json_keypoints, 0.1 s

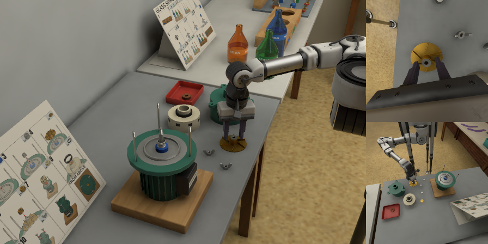R 573 -162 37, 1 1 -100, 86 51 1, 40. Base. Camera 296 899 845, 33 -75 -57, -92 -39 -1
{"arm": {"points": [572.1, -163.4, 156.6, 547.6, -177.9, 36.2, 599.2, -147.0, 37.0]}, "base": [0.0, 0.0, 0.000]}

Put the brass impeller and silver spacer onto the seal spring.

{"arm": {"points": [571.8, -163.4, 144.5, 547.4, -177.9, 24.1, 599.0, -147.0, 25.0]}}
